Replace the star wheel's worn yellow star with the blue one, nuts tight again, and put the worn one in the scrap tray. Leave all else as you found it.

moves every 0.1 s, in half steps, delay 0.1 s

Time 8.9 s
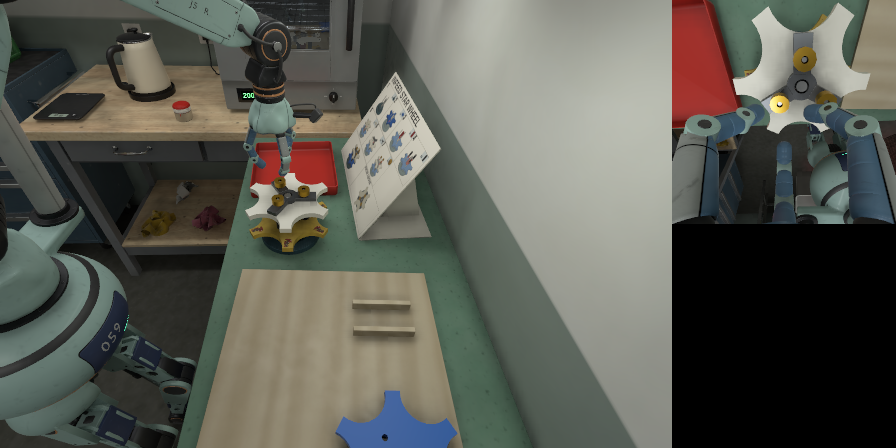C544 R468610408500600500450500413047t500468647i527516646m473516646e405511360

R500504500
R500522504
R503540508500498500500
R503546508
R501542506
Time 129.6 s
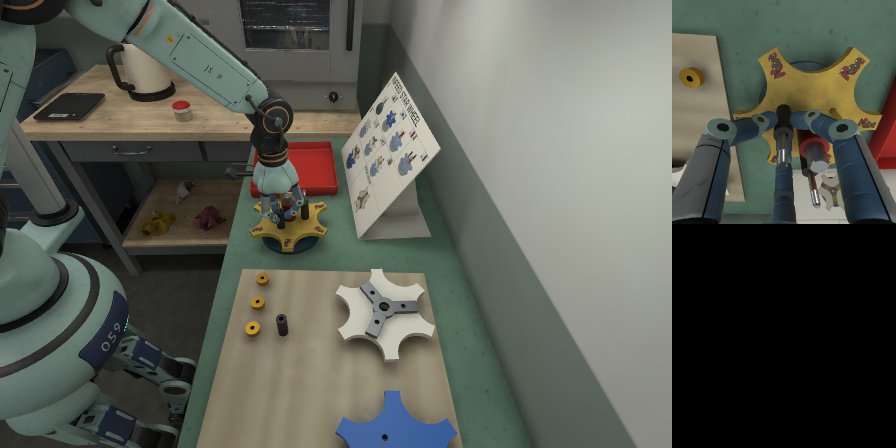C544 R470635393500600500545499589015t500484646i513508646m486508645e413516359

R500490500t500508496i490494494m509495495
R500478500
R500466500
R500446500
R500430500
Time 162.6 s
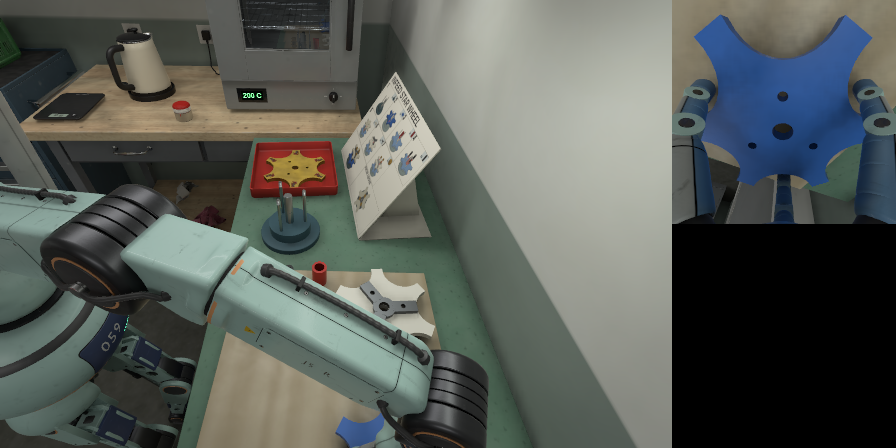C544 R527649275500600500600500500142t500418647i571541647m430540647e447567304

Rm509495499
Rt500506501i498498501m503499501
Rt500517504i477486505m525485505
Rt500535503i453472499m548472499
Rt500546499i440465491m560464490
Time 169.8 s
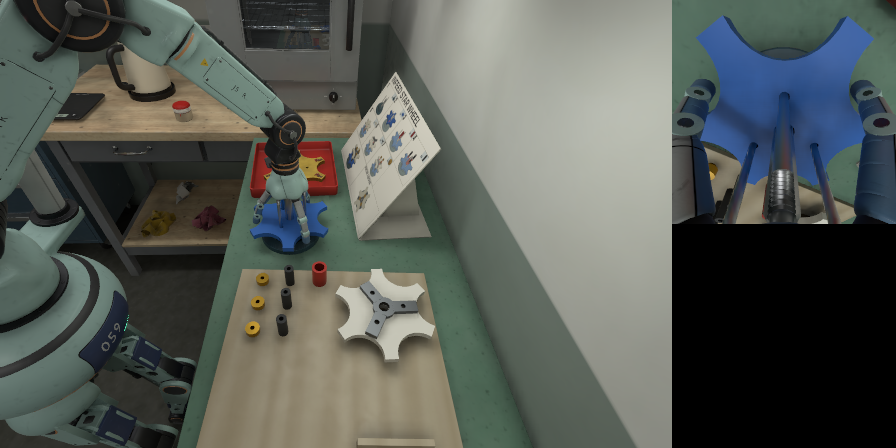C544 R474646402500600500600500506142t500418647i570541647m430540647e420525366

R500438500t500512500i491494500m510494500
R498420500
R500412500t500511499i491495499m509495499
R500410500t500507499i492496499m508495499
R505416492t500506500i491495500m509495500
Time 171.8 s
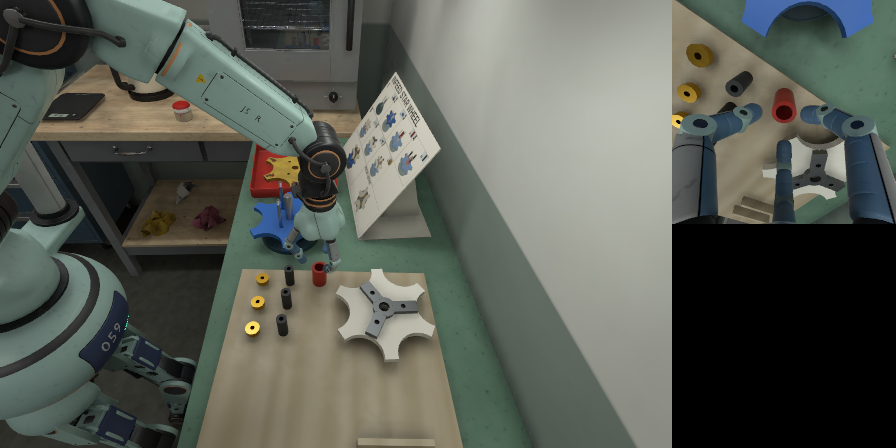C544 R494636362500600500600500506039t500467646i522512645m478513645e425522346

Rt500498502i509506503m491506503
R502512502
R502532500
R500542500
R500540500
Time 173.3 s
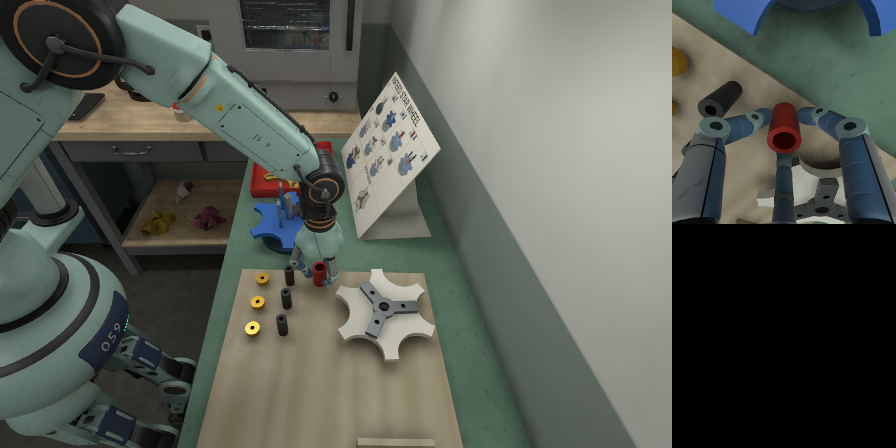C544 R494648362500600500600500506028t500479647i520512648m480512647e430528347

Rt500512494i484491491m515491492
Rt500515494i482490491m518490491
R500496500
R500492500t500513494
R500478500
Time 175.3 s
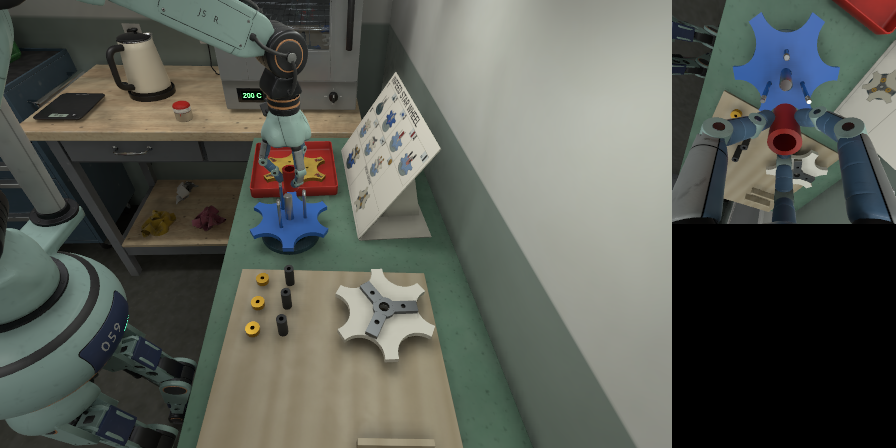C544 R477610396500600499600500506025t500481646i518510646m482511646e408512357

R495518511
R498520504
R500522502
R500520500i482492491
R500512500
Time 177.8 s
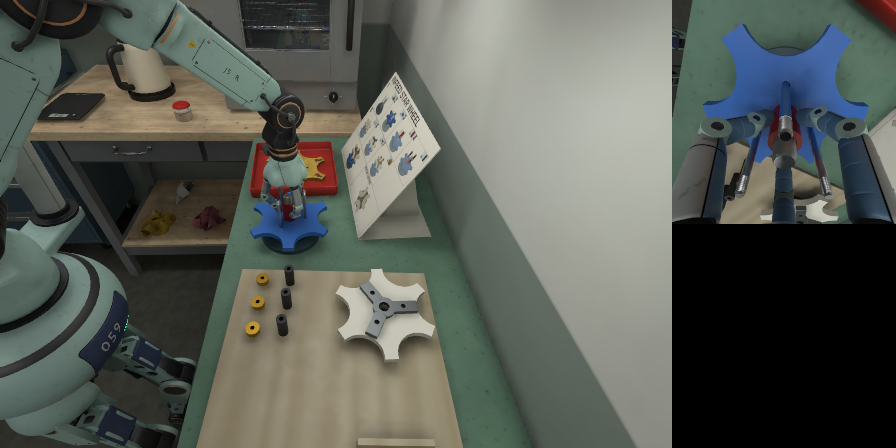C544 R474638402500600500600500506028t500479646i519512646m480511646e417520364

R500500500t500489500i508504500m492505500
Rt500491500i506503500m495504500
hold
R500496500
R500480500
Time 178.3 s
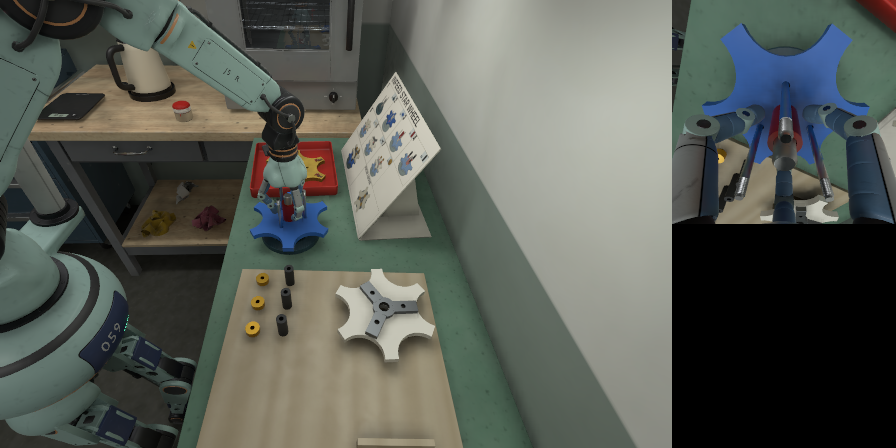C544 R474638402500600500600500506046t500469646i527516646m473516646e417521364

R500460500
R500440500
R500424500
R500420498
R501422492500496500500t500504500i496498500m503498500
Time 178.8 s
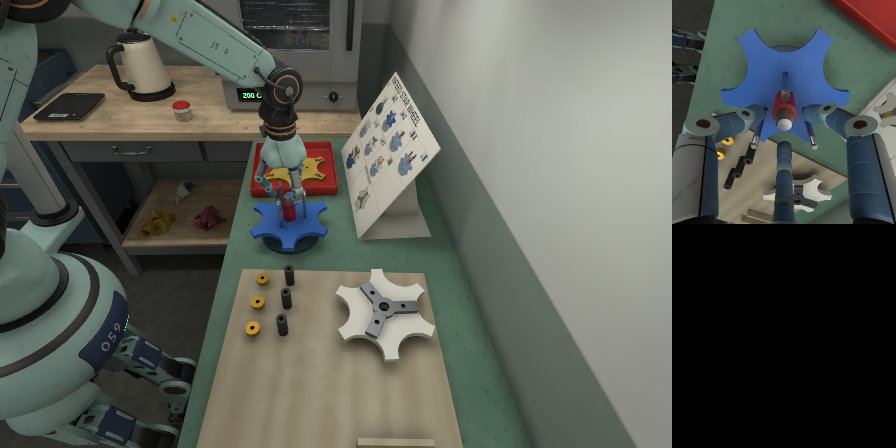C544 R474623402500600500600500506046t500469646i527516646m473516646e412516361

R504440464500474502500
R508466432500450502500i496498500m503498500
R510486407500432502500i500499500m501499500
R512498395500424500500t500506498i492495497m508495497
R510510390500420500500t500502500i499499500m502499500
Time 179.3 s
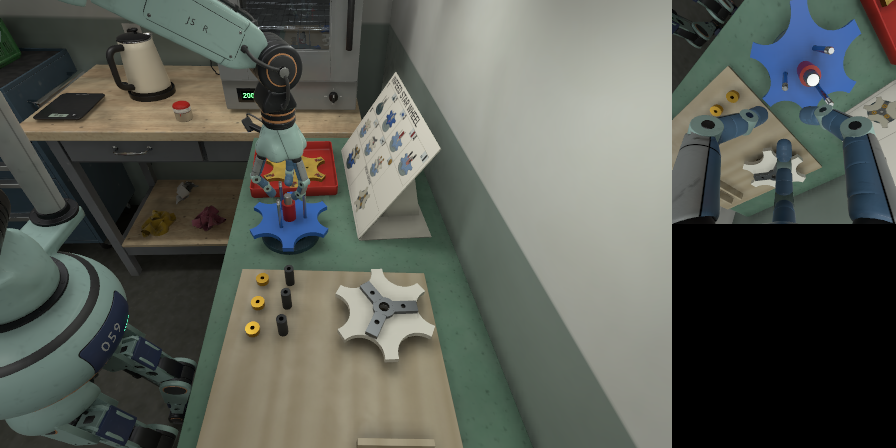C544 R475612386500600501590500544038t500473646i523514646m477514646e406510353

R510520394500422500500t500507498i490494496m510494496
R510536415498436502500t500499502i502501502m498501502
R507554436498452500500t500506498i492495497m508495497
R504572460498468500500t500497501i505503502m495503502
R503580476498482500500
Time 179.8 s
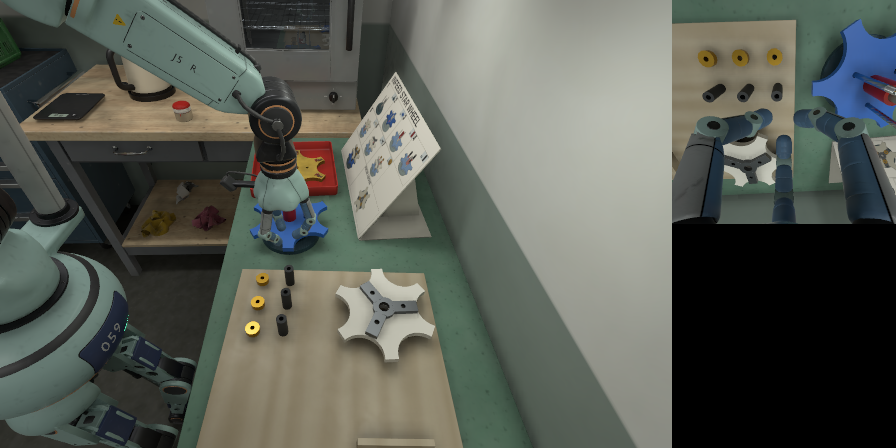C544 R478622363500600501550499586022t500479645i516509644m484509644e407509344

R501572490498492500500t500496502
R500554498
R500530500
hold
hold
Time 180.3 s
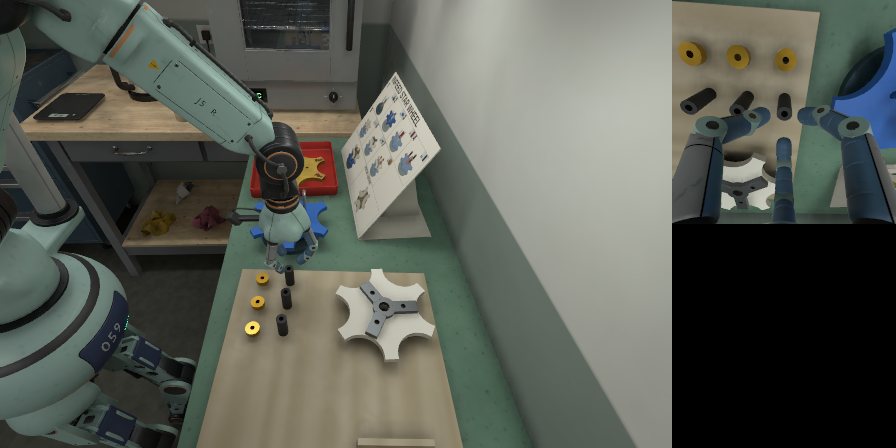C544 R478636360500600500545500589033t500475647i522512646m478512646e416514345

hold
R500516502
R500532502
R500536502
R502530500
R500528500
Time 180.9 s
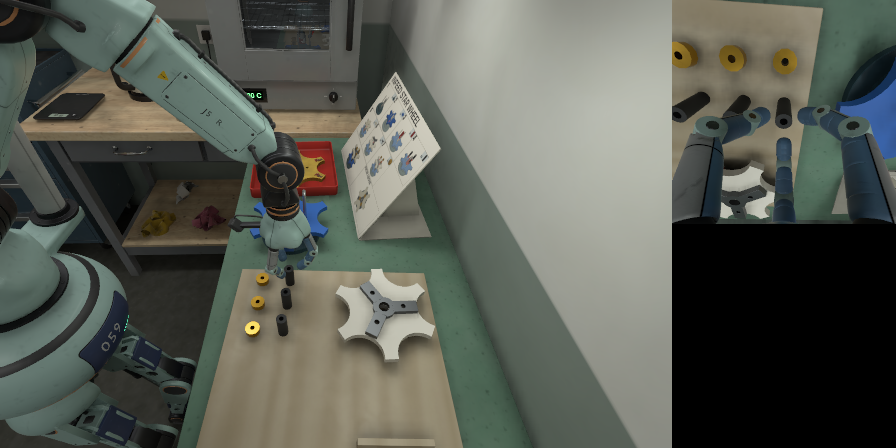C544 R478641361500600500546500589034t500475647i522512646m478512646e418517346

R500524500t500506500i496498501m504498501
R500514500t500512500i490495501m509495501
Rt500512500i490494500m510494500
Rt500503499i496498498m504498498
Rt500506497i492495496m508495496
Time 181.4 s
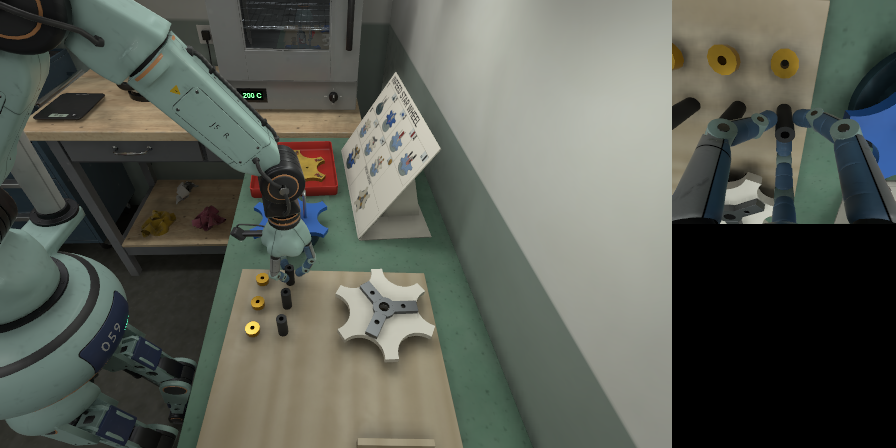C544 R478646361500600500546500589017t500485647i515509648m485509647e421519346

Rt500510495i487492493m512493493
Rt500511495i486492493m514492493
R500496500
R500490500
R500474500
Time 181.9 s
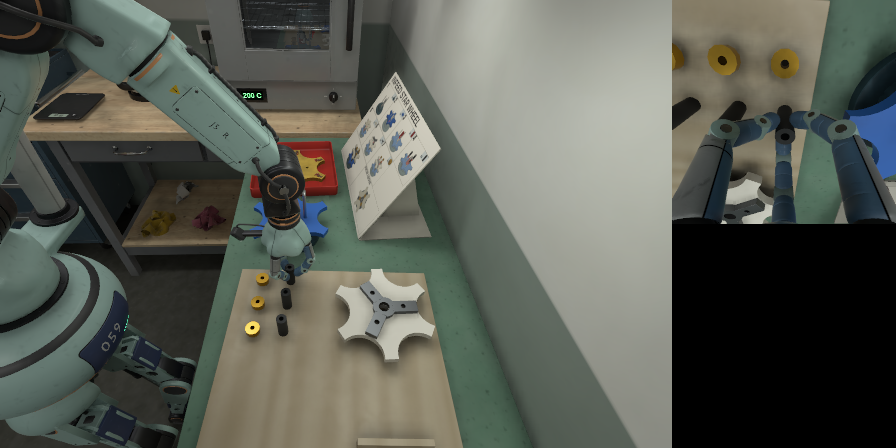C544 R478646361500600500546500589014t500486646i513508646m486507646e421519346

R500454500
R500426500
R500400502
R501388510
R503388525
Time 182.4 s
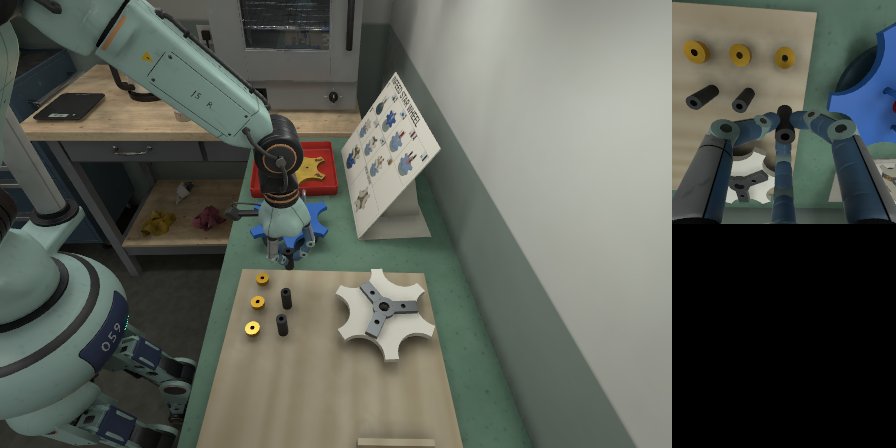C544 R478630361500600500545500589014t500486646i513508646m486507646e412512344

R508406557
R512432588
R516462610
R517486619
R516498612m514494493
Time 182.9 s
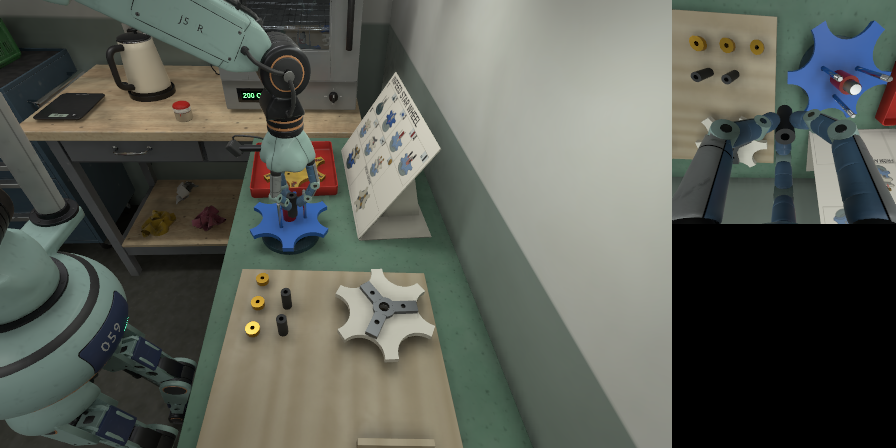C544 R480608378500600500545500589014t500486646i513508646m486507646e407509349

R513502598
R510508572
R507514545
R504518523
R501518508
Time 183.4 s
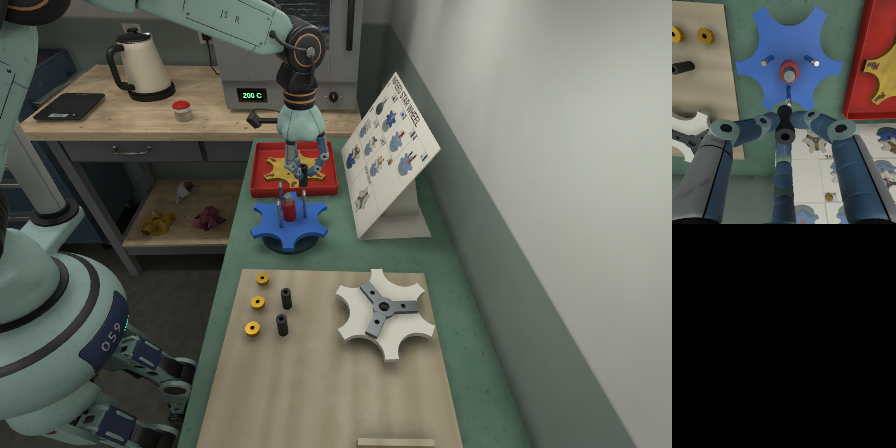C544 R484609401500600499545501589014t500486646i513508646m486508646e413516360

R500512502
hold
hold
hold
R498506498
R498510496
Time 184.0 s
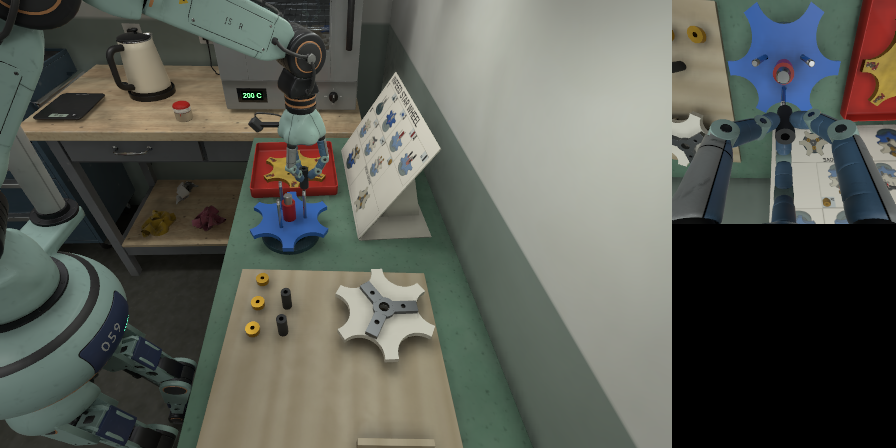C544 R484612402500600500545500589014t500486646i513508646m486508646e414517361

R498514496
R500512498
R500508500
hold
hold
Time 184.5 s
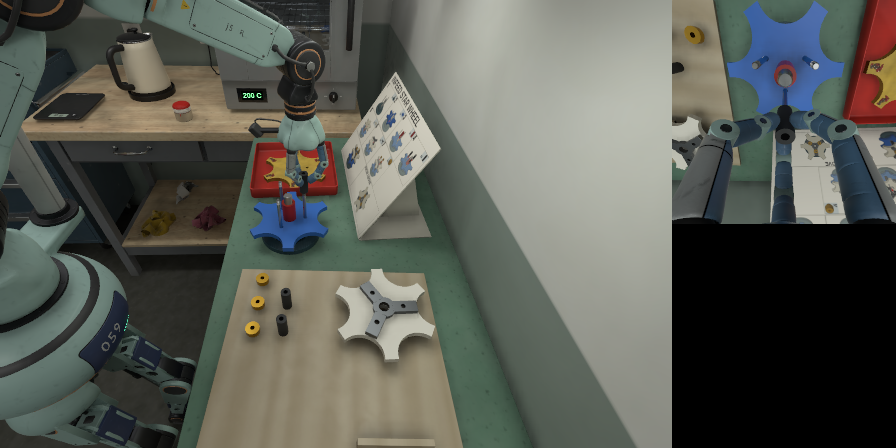C544 R483615402500600500545500589014t500486646i513508646m486508646e415518361

hold
R500520500
R500542500
R500558500
R500564500
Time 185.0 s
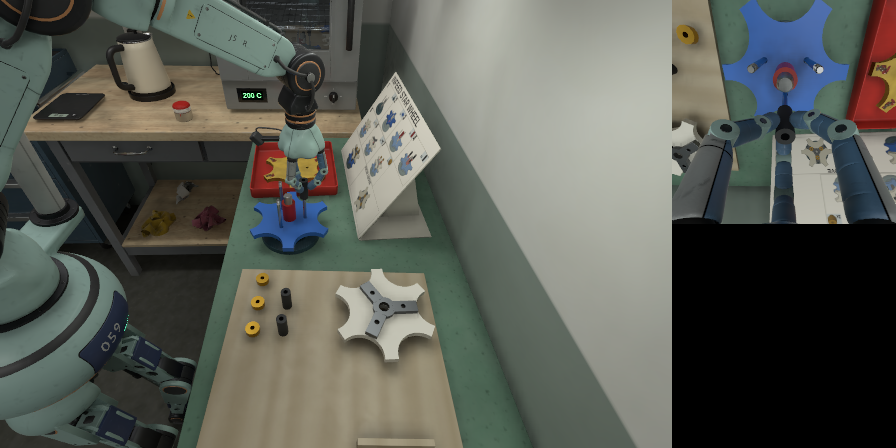C544 R483621402500600500545500589014t500486646i513508646m486508646e416519362

R500562498
R500554498t500507497i490494495m510496496
R500540500t500502499i497498499m504499499
R500526500t500499500i501501500m499500500
R500512500t500497500i503502500m497501500
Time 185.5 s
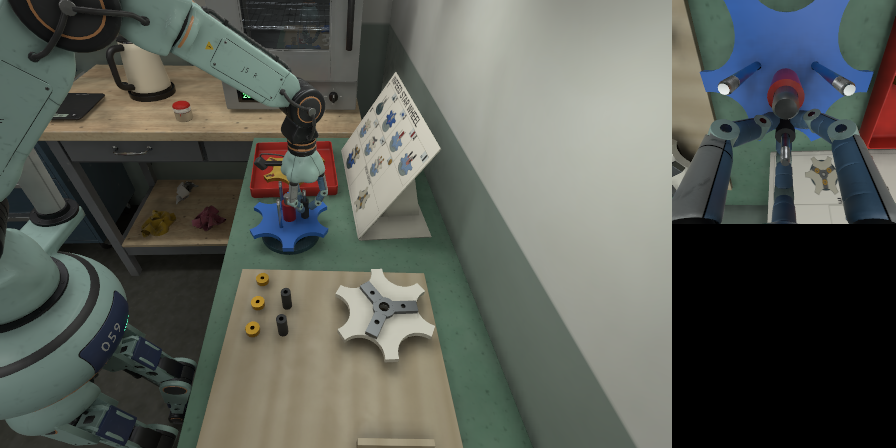C544 R483635402500600500545500589015t500486646i514508647m486508647e421524364

Rt500495500i504502500m496502500
Rt500490500i507504500m492505500
Rm495504500
Rt500495500i503502500m497502500
R500496500i501501500
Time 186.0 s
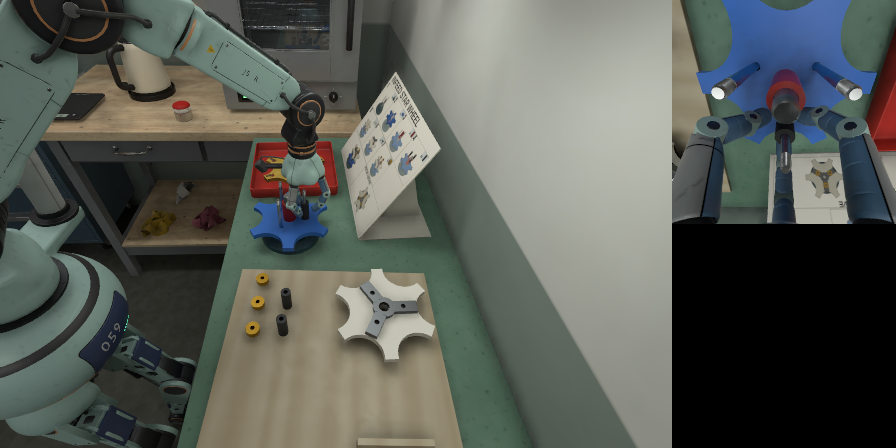C544 R483636402500600500545500589033t500476646i521512647m479512647e421524364

R500478500
R500456500
R500432500
R498418498
R498418486
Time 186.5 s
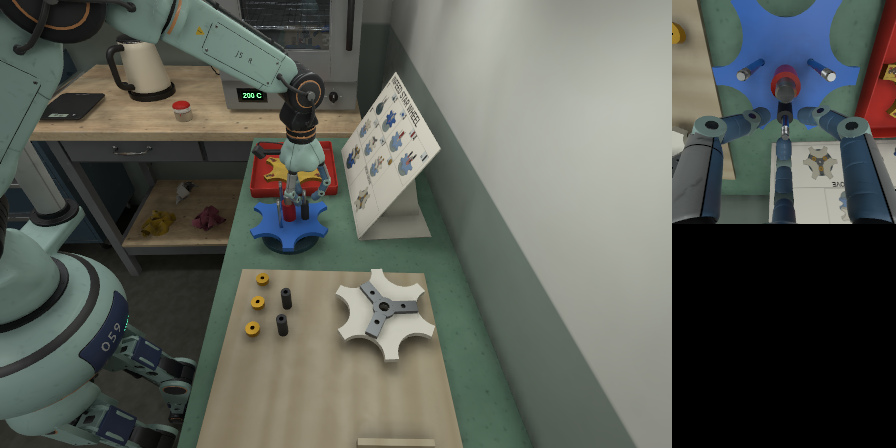C544 R483624402500600500545500589033t500475646i521513647m479512647e418521363

R498430468
R496458431
R491484396
R489498380
R488500378
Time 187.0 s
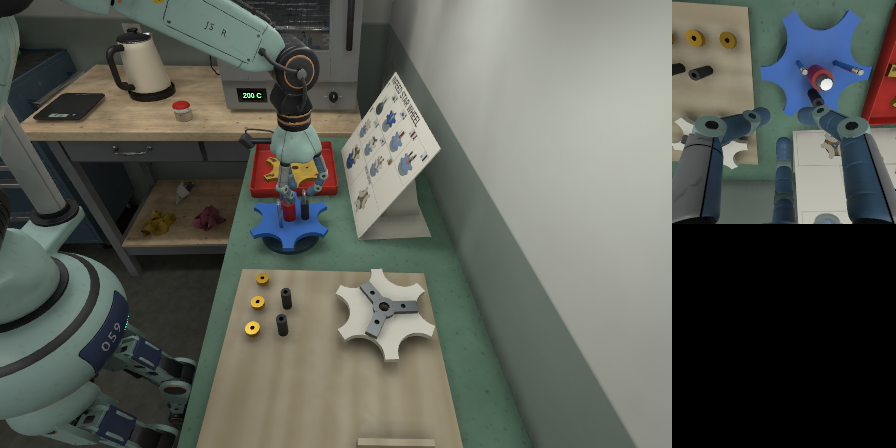C544 R482612384500600500545500589033t500475646i521513647m479512647e411513353

R487504382
R489510384
R490530392
R492552407
R495572435
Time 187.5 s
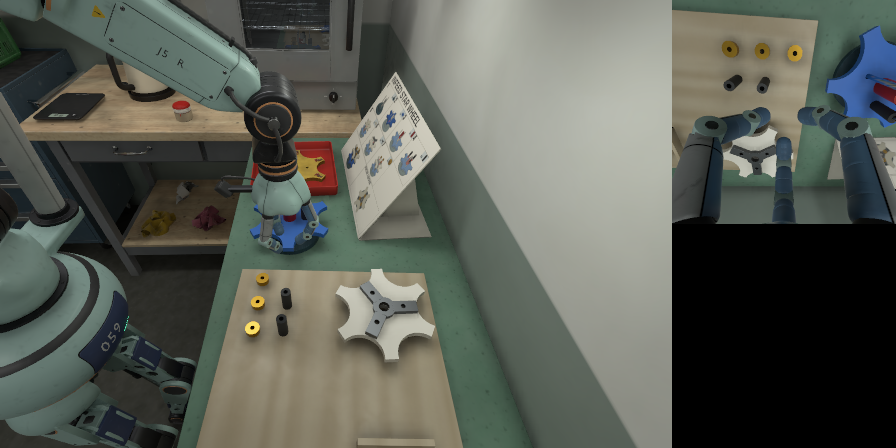C544 R479617353500600501545499589033t500475646i521513647m479512647e405508341

R496584461
R498580482
R499562494
R500534500
R500510500
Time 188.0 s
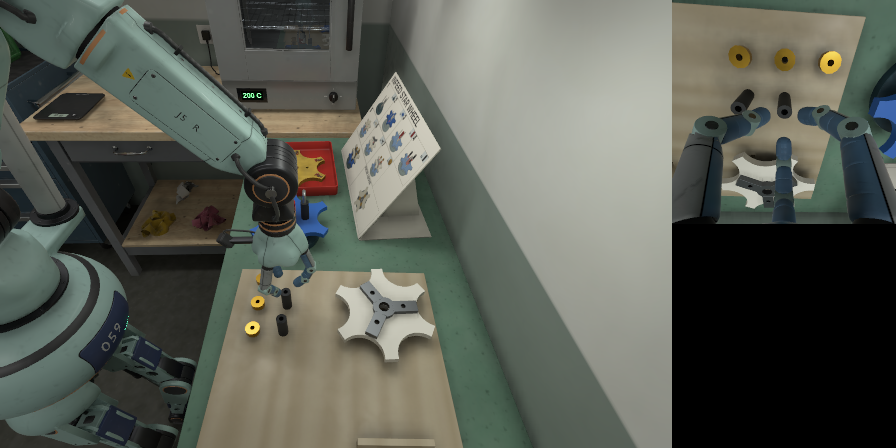C544 R478636346500600500545500589033t500475646i521513647m479512647e414513339

hold
hold
R502516500
R502532502
R500536502
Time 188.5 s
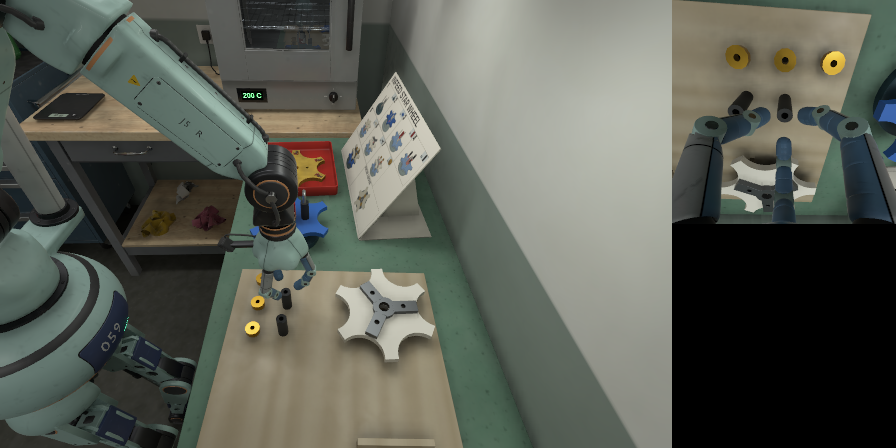C544 R478638345500600500545500589033t500475646i521513647m479512647e416514339

R500530500
R500528500
R500524500t500505500i495497500m505497500
R500516500t500511500i489494500m510494500
Rt500511500i490494500m510494500
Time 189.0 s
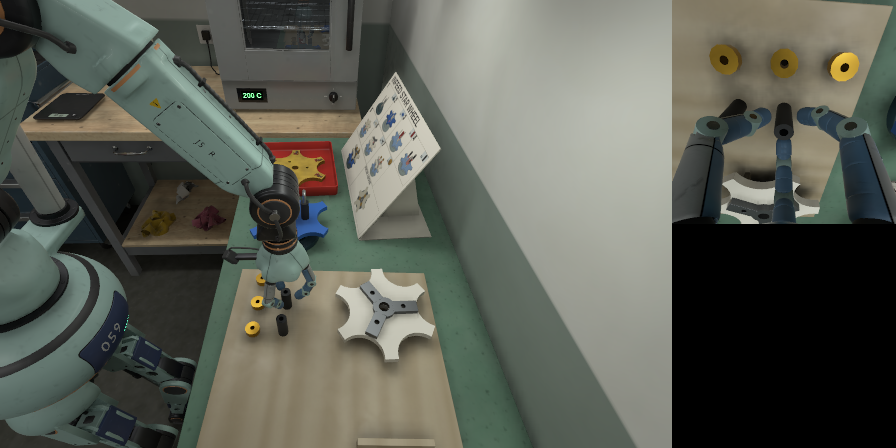C544 R478646346500600500546500589028t500478646i519511647m481511647e421518339

Rt500502499i496498498m504498498
Rt500504497i493495495m507496496
Rt500508496i489493493m511494494
Rt500509496i489493494
R500496500i489493494m510495495
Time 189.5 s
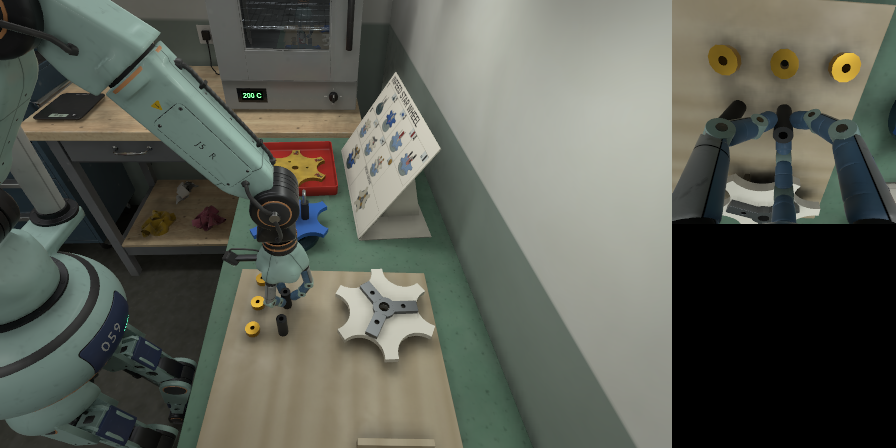C544 R478646346500600500546500589014t500484646i513508646m487507646e421518339

R500490500
R500478500
R500462500m509494495
R500436500
R500412502
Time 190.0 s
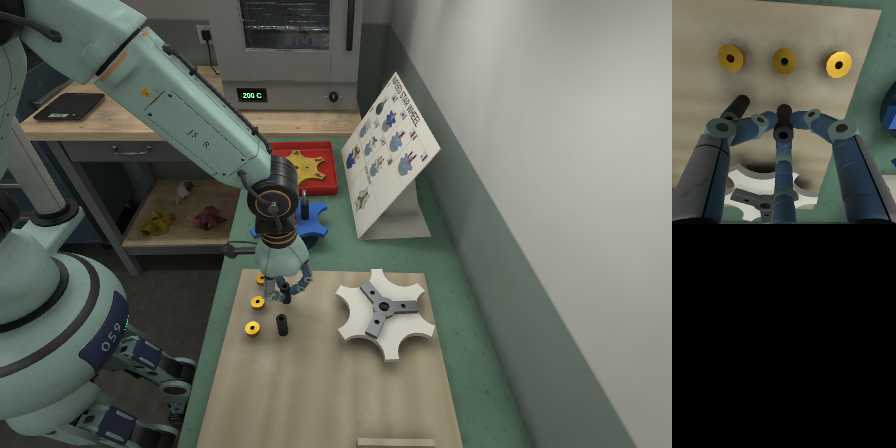C544 R478640346500600500546500589014t500484646i513508646m488507646e418516339

R497396508t500509496m510494494
R496394520i488492494m511494494
R493404544
R488420569t500510496
R484448593
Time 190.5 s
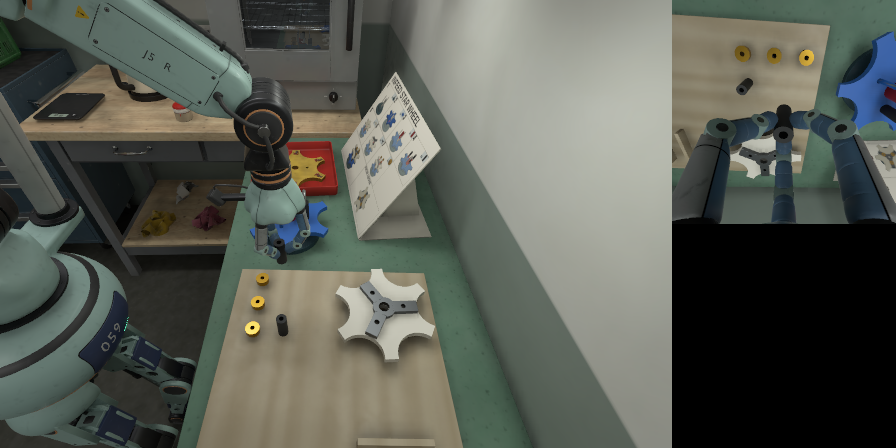C544 R477613352501600500545500589014t500484646i513508646m488507646e404507339

R482472607
R481490615
R481498613
R483502601
R484504585
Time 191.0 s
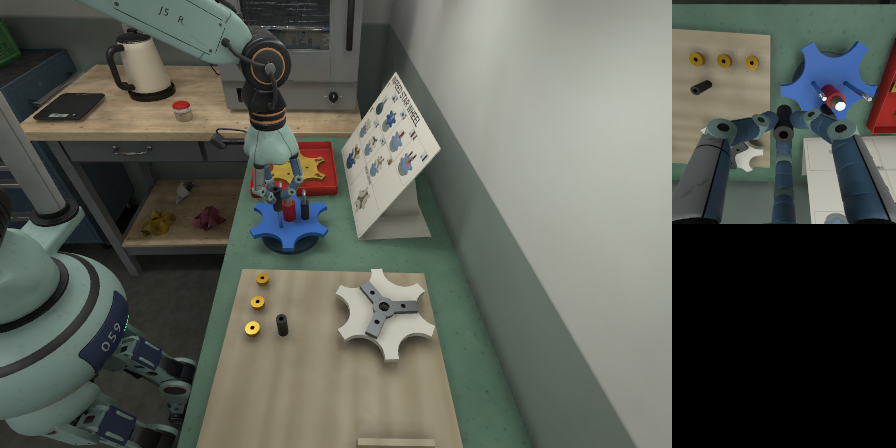C544 R472608381500600499545501589014t500484646i513508646m488507646e401506348

R489508561
R494514536
R498516516
R499518506t500510495i488491493m509493495
R500512502
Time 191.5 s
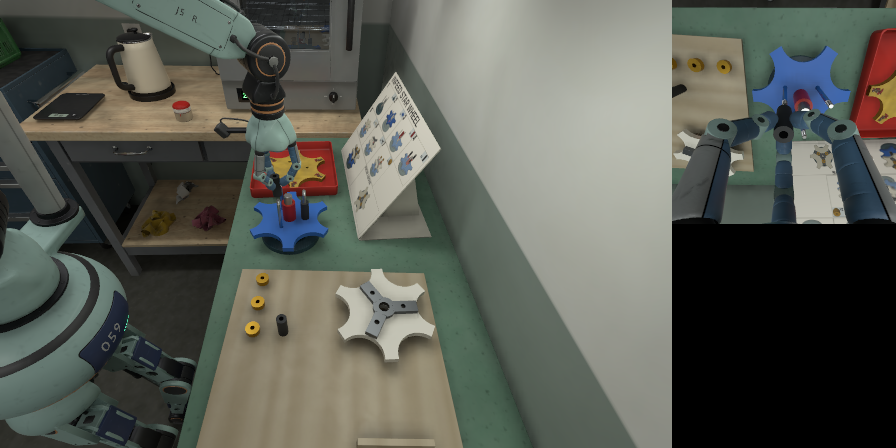C544 R470611393500600500545500589014t500484646i513508646m488507646e403508354

hold
hold
hold
R500512500
R500524500
R502536500
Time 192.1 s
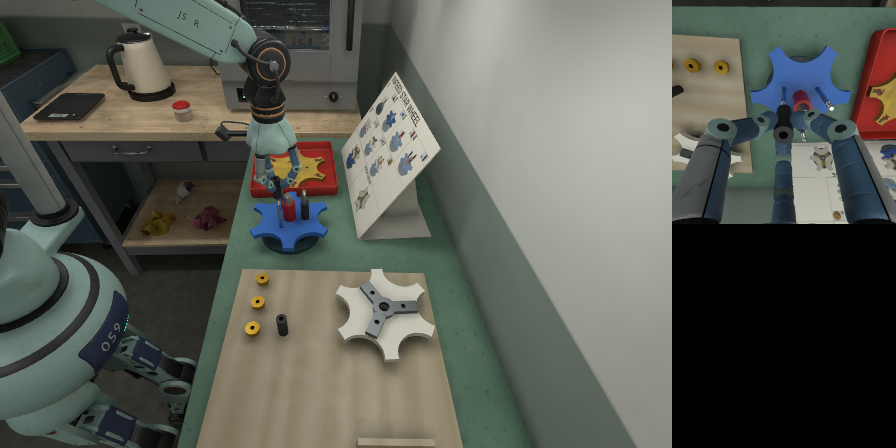C544 R470613393500600500545500589014t500484646i513508646m487507646e404509354

R502546500
R502558500
R502566500
R500562500
R500554500t500508496i492493495m507496496
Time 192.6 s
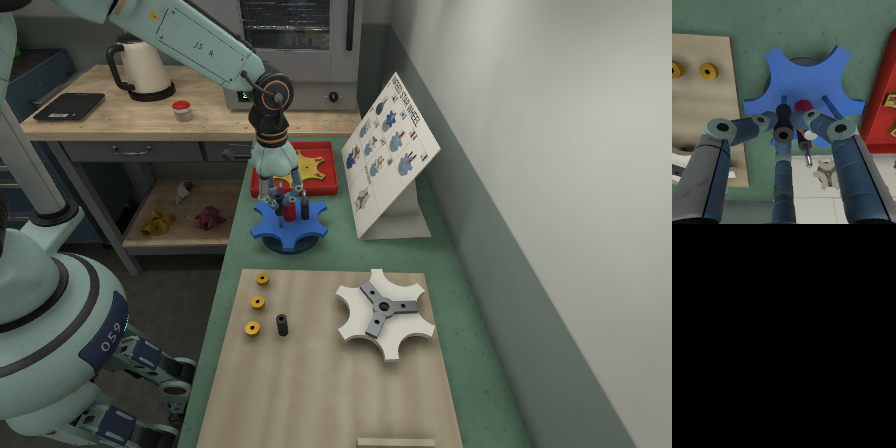C544 R470626393499600500545500589014t500484646i513507646m487506646e409513357

R500540500t500503499i497498499m503498499
R500526500t500499500i501501500m499501500
R500512500t500497500i502502500m497502500
Rt500495500i504502500m496502500
Rt500492500i508504500m492505500
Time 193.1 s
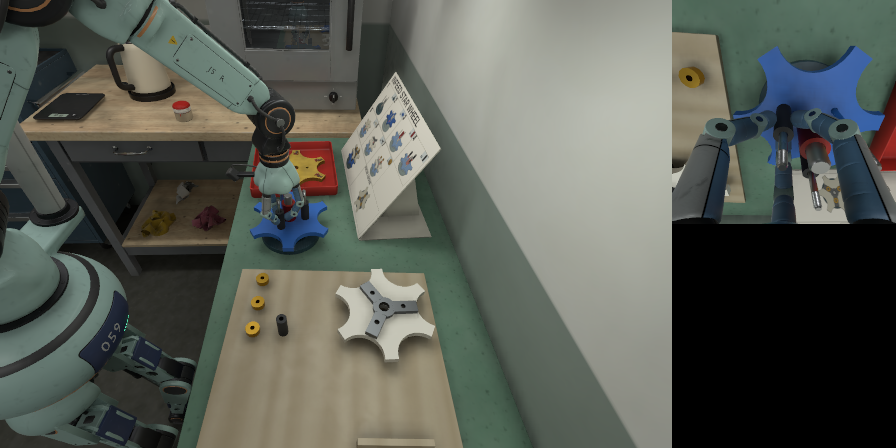C544 R470636393500600500545500589018t500482646i515509646m486507646e413516359

Rt500494500i506504500
Rt500497500
R500496500i501501500
R500480500
R500460500
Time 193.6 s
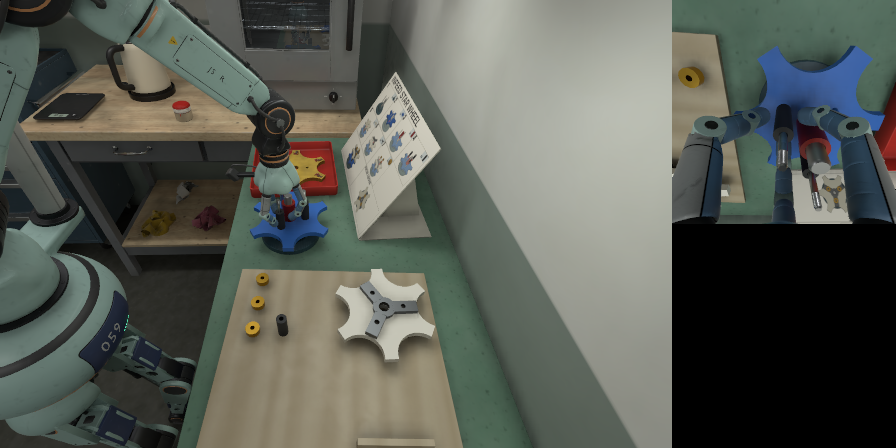C544 R470635393500600500545500589034t500475646i522513646m478512646e413516359

R500436500
R500422498
R501418492
R502426478
R506452442
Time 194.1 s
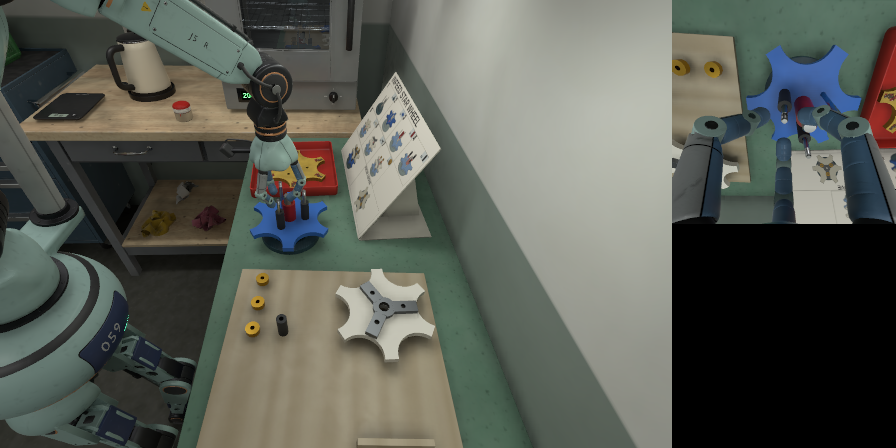C544 R470619393500600500545500589034t500475646i522513646m478512646e406510355

R512480409
R514496391
R515500387
R513502387
R513502387
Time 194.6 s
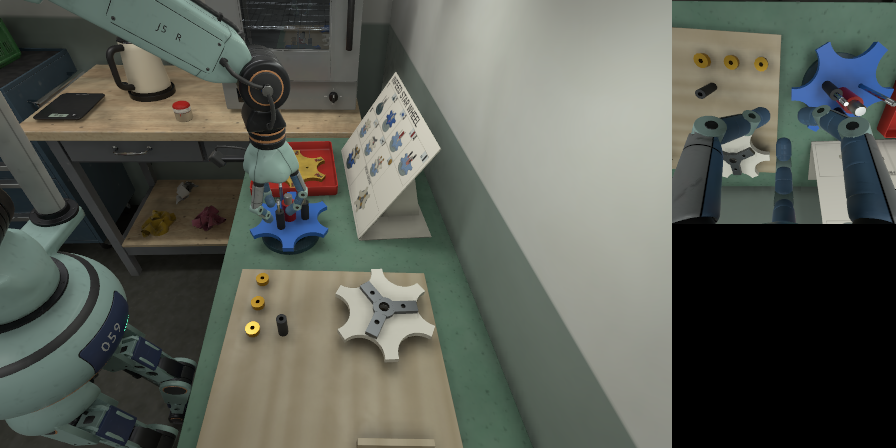C544 R473612369500600501545500589034t500475646i522513646m478512646e401506345

R513506387
R514512389
R513534401
R511556419
R508574445
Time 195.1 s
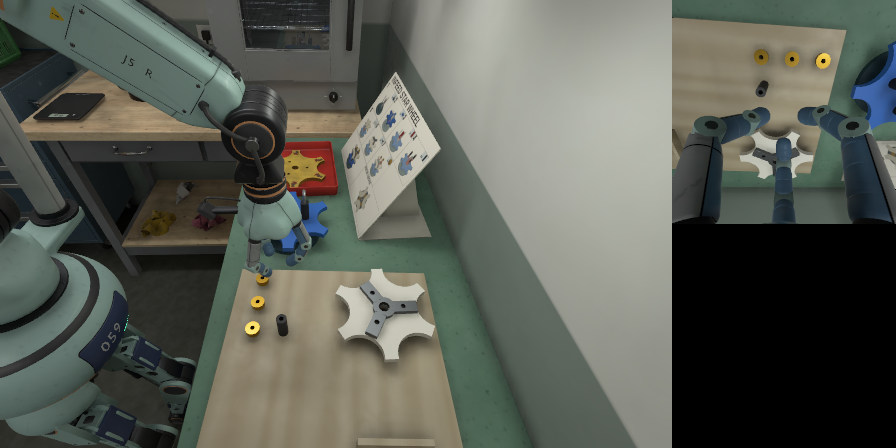C544 R477616339500600501545499589034t500475646i522513646m478512646e403506336

R504582466500500500500
R502574486
R500560496
R500532500
R500510500
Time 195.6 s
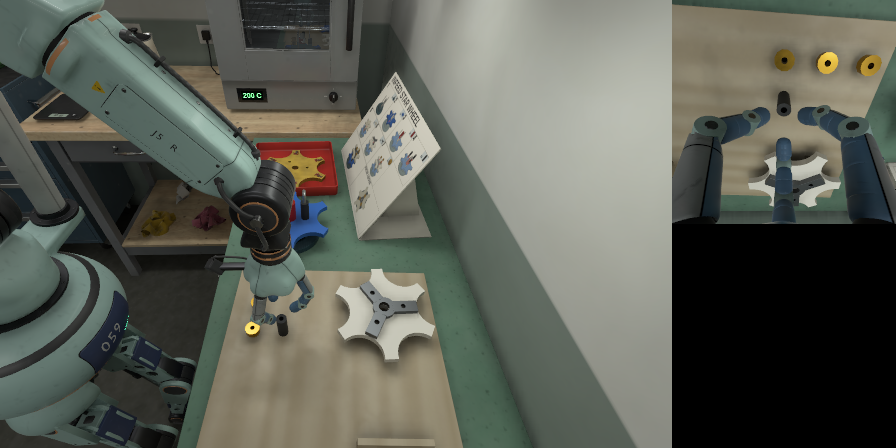C544 R478635331500600501545500589034t500475646i522513646m478512646e414513332

hold
hold
R500516500
R500532500
R502536502
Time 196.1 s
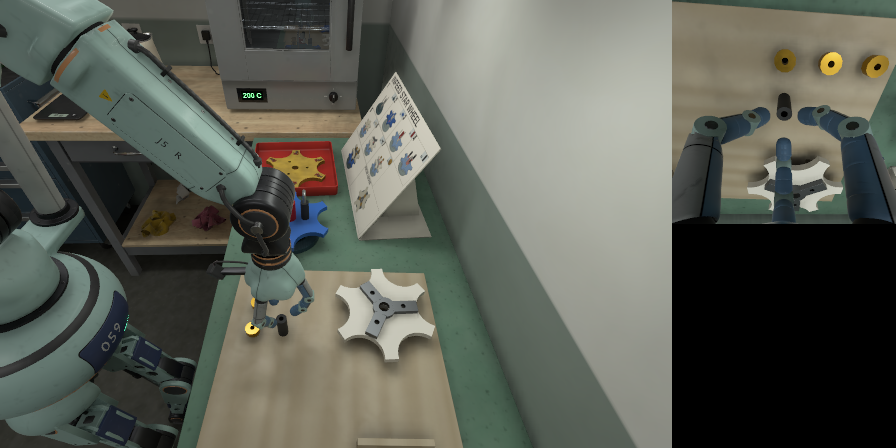C544 R478637331500600500545500589034t500475646i522513646m478512646e415513332

R502530502
R498528500
R498524500t500505500i495497500m504498500
R500516500t500511500i490494500m509495500
Rt500511500i490494500m509495500
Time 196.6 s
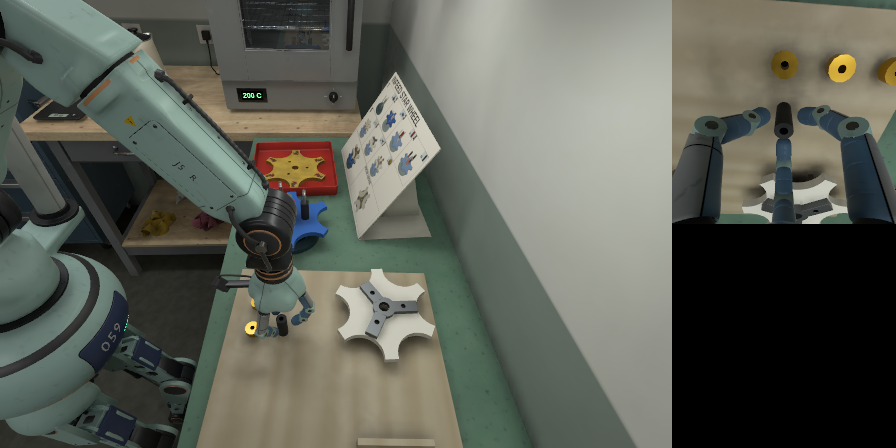C544 R478646331500600500545500589032t500476646i521512646m479512646e420517332

Rt500504500i495497500m508495500
Rt500499500i500500499m501500500
Rt500504498i494496497m504498498
Rt500509496i489494494m508496495
hold
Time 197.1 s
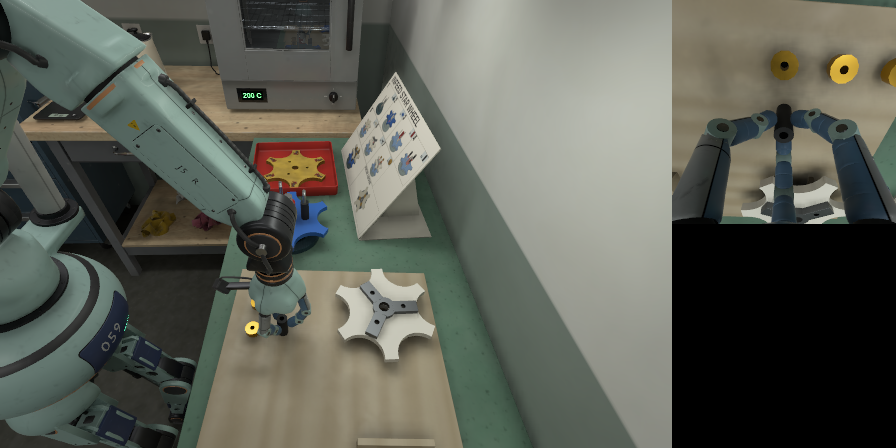C544 R478646331500600500545500589017t500483647i514508647m485508647e421518332

hold
R500496500m508496496
R500490500i491494495
R500476500
R500462500
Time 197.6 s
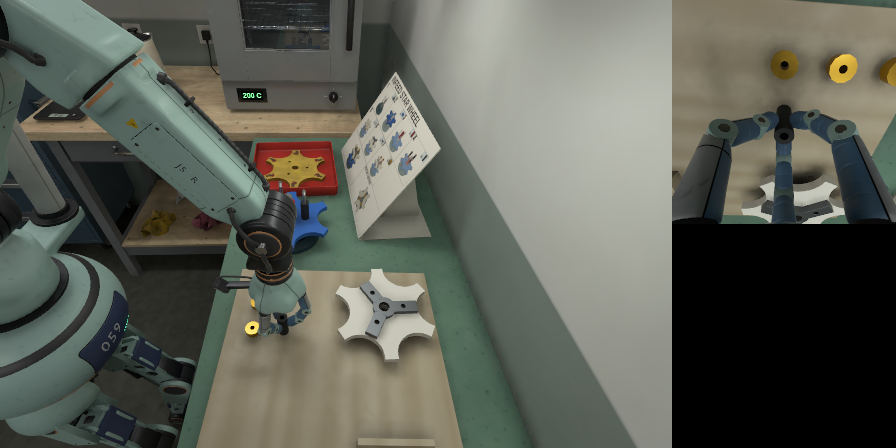C544 R478645331500600500545500589015t500485646i513508646m486508646e420517332

R500436500
R500410504
R496394518i490493495m509495495
R496392534t500508496i489492494m510494494
R493408560t500509496i487492493m512494494
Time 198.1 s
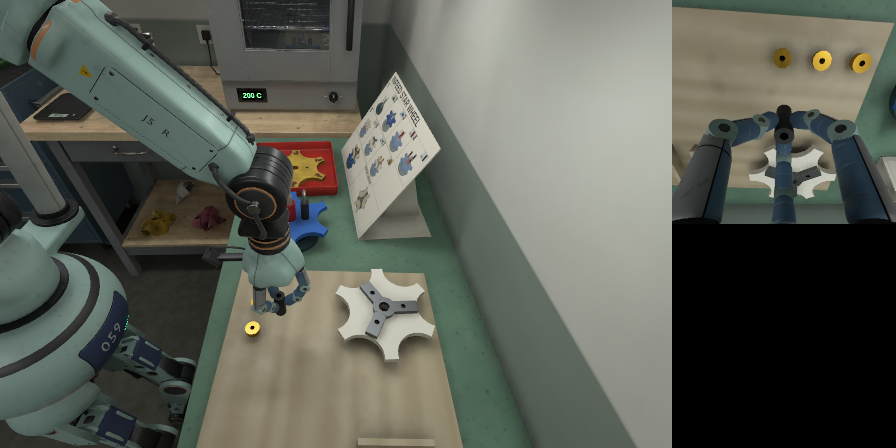C544 R478626332500600500545499589015t500485646i513508646m486508646e409509333

R491424583t500510496m512494494
R489450601
R488472611t500510495
R487490615500500500500
R487498617
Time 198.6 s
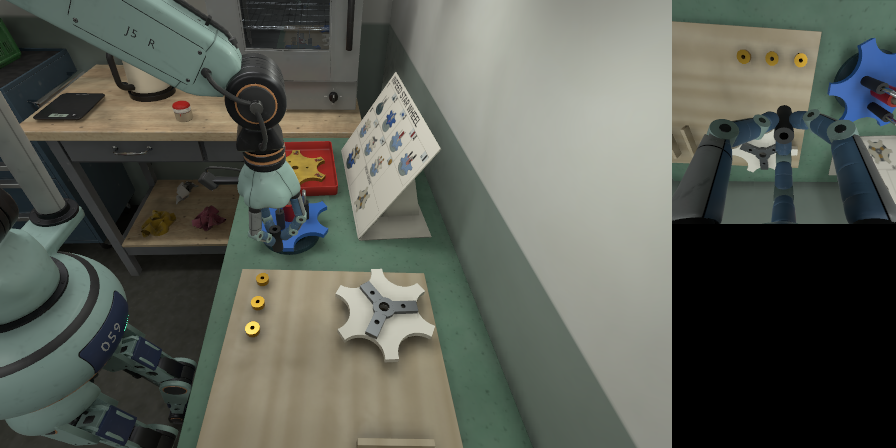C544 R475609352500600500545500589014t500485646i513508646m486507646e399505340

R488500621
R487502617
R487502617
R487502617
R488502607
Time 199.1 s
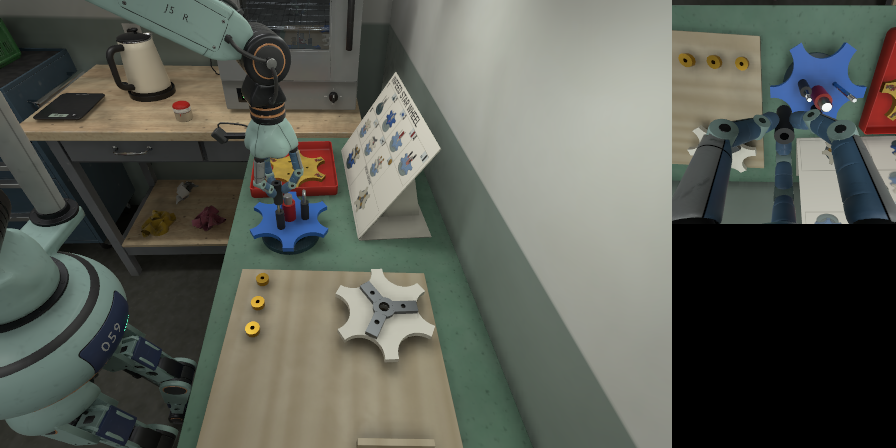C544 R471608387500600499546500589014t500486646i513508646m486508646e402507351

R489502595
R493506566
R496512540
R498518518
R499518506
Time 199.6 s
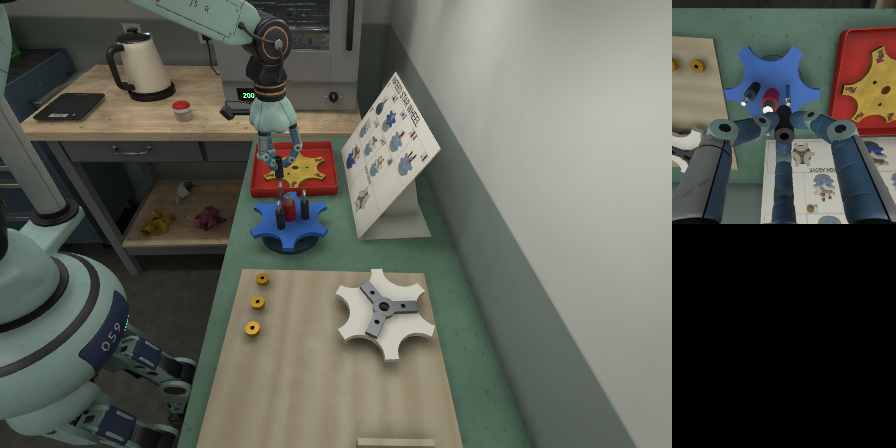C544 R469609409500600500545500589014t500486646i513508646m486508646e405511361

R500512502
hold
hold
hold
R500506498
R498512500i487491493
